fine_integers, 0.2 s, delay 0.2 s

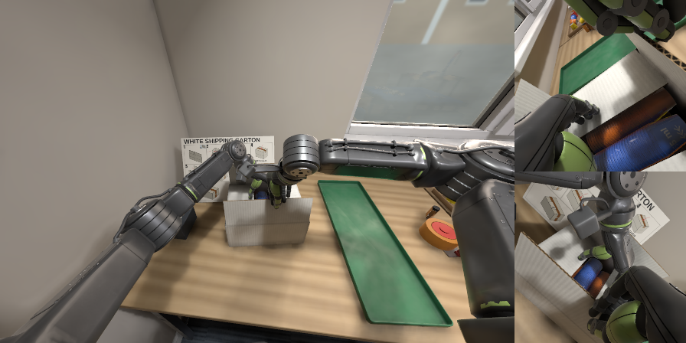R 446 -88 236, -14 -3 -99, 98 12 -14, 0, tips 15 36 125, 21 51 126, 5 43 121, -12 48 120, -27 55 110. L 571 -76 138, -1 -1 -100, -4 100 -1, 96, tips 15 10 123, 21 -106 124, 4 -108 125, -12 -107 122, -28 -102 103. Base. Head -5 38. Camera 106 -7 618, 79 -6 -61, -8 -100 0
44575,-8833,23616,-20255,-22849,1691,0,1524,3611,12476,2090,5101,12585,476,4302,12113,-1211,4826,11995,-2734,5512,10960,57136,-7560,13828,585,-31359,105,9600,1462,957,12286,2105,-10605,12409,375,-10804,12528,-1244,-10662,12193,-2762,-10230,10335,0,0,0,-817,6595

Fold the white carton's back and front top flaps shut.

48731,-9707,19527,-20096,-23081,1555,41,1536,4330,12314,2087,4897,12520,368,4933,12527,-1225,5082,12130,-2725,5331,10952,57278,-7505,13495,565,-31317,76,9600,1533,812,12327,2095,-10529,12424,386,-10765,12535,-1237,-10659,12196,-2783,-10416,10251,-1,-6,-4,-829,6595
